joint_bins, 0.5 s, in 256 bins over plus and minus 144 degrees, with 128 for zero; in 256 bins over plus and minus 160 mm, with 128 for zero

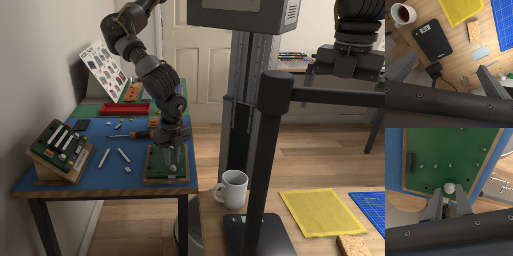R joints 61 1 -108 76 -66 -24 96, 413 -19 60, 0 0 -100, -93 36 0, 23. L joints -42 132 17 127 -46 6 152, 399 413 362, 0 0 -100, 0 100 0, 110. Torso joints 927. Camera 998 479 590, -72 -51 -47, -59 81 2

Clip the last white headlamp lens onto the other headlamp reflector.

129 142 126 143 130 124 128 71 128 128 128 128 128 128 128 255 128
